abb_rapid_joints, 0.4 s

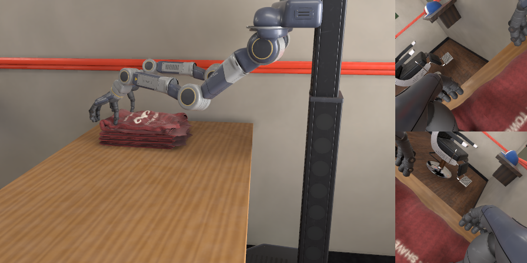R joints 2 63 -6 29 24 -51 -21, 763 -143 898, 9 10 -99, 95 29 12, 69, tips 15 5 125, 21 88 125, 4 88 125, -13 89 122, -27 90 109. L joints -7 58 -16 40 6 -52 17, 743 53 899, 12 -8 -99, -99 7 -12, 68, tips 15 -5 124, 21 -89 125, 4 -88 125, -13 -89 122, -27 -90 109. Torso joints 597. Base. Camera -41 1492 1309, 25 -93 -28, -97 -26 0
T_ROB_R: MoveAbsJ [1.8,62.9,-6.3,28.8,24.2,-50.8,-21.3], vmax, fine, tool0;
T_ROB_R: g_MoveTo 68.6;
T_ROB_R: Set_thumb [14.6,4.6,124.8];
T_ROB_R: Set_index [20.7,88.2,125.2];
T_ROB_R: Set_middle [4.2,88.2,125.4];
T_ROB_R: Set_ring [-12.7,88.6,121.5];
T_ROB_R: Set_little [-27.3,90.1,108.9];
T_ROB_L: MoveAbsJ [-7.2,57.7,-16.2,39.6,5.9,-52.4,16.8], vmax, fine, tool0;
T_ROB_L: g_MoveTo 68.1;
T_ROB_L: Set_thumb [14.9,-5.2,124.3];
T_ROB_L: Set_index [21.0,-88.6,125.4];
T_ROB_L: Set_middle [4.3,-87.9,125.3];
T_ROB_L: Set_ring [-12.7,-88.9,121.6];
T_ROB_L: Set_little [-27.2,-89.8,108.6];
Set_torso [596.7];
Set_base [0.0,0.0,0.0];

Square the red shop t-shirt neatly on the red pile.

T_ROB_R: MoveAbsJ [1.5,64.8,-6.1,25.4,24.5,-49.3,-22.1], vmax, fine, tool0;
T_ROB_R: g_MoveTo 68.1;
T_ROB_R: Set_thumb [14.6,5.4,124.7];
T_ROB_R: Set_index [20.7,88.3,125.2];
T_ROB_R: Set_middle [4.2,88.3,125.4];
T_ROB_R: Set_ring [-12.5,89.1,121.4];
T_ROB_R: Set_little [-27.2,90.0,109.2];
T_ROB_L: MoveAbsJ [-7.4,59.3,-16.0,36.8,6.2,-51.2,16.4], vmax, fine, tool0;
T_ROB_L: g_MoveTo 67.6;
T_ROB_L: Set_thumb [15.2,-5.1,124.1];
T_ROB_L: Set_index [20.3,-88.1,125.0];
T_ROB_L: Set_middle [4.3,-88.1,125.2];
T_ROB_L: Set_ring [-12.6,-89.1,121.5];
T_ROB_L: Set_little [-27.3,-90.1,109.7];
Set_base [0.0,-0.1,0.0];
